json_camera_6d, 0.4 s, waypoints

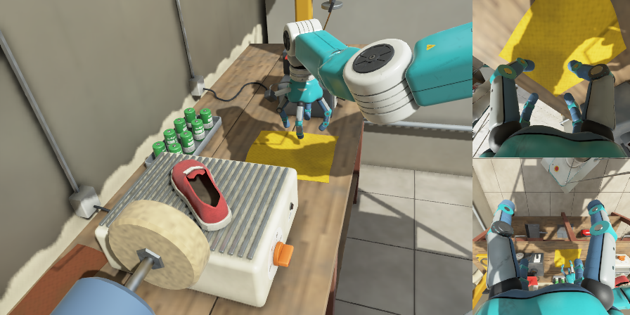R 551 -306 709, 12 80 58, -91 33 -27, 126, tips 0 -73 123, 72 0 123, 0 72 123, -72 0 123. L 165 -80 902, 12 80 58, -94 -10 33, 70, tips 0 41 123, 41 0 123, 0 -42 123, -41 0 123. Camera 1394, -12 -80 -58
{"right": {"position": [0.551, -0.306, 0.709], "rotation": [0.407, 0.494, -0.768, -0.905, 0.332, -0.266], "gripper": 0.126, "thumb": [0.000, -0.073, 0.123], "index": [0.072, 0.000, 0.123], "middle": [0.000, 0.072, 0.123], "ring": [-0.072, 0.000, 0.123]}, "left": {"position": [0.165, -0.080, 0.902], "rotation": [-0.329, 0.586, -0.741, -0.937, -0.103, 0.334], "gripper": 0.070, "thumb": [0.000, 0.041, 0.123], "index": [0.041, 0.000, 0.123], "middle": [0.000, -0.042, 0.123], "ring": [-0.041, 0.000, 0.123]}}

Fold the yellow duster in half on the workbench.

{"right": {"position": [0.551, -0.306, 0.709], "rotation": [0.407, 0.495, -0.768, -0.905, 0.332, -0.265], "gripper": 0.126, "thumb": [0.000, -0.073, 0.123], "index": [0.072, 0.000, 0.123], "middle": [0.000, 0.072, 0.123], "ring": [-0.072, 0.000, 0.123]}, "left": {"position": [0.174, -0.026, 0.943], "rotation": [-0.329, 0.593, -0.735, -0.937, -0.106, 0.333], "gripper": 0.070, "thumb": [0.000, 0.042, 0.123], "index": [0.041, 0.000, 0.123], "middle": [0.000, -0.041, 0.124], "ring": [-0.041, 0.000, 0.124]}}
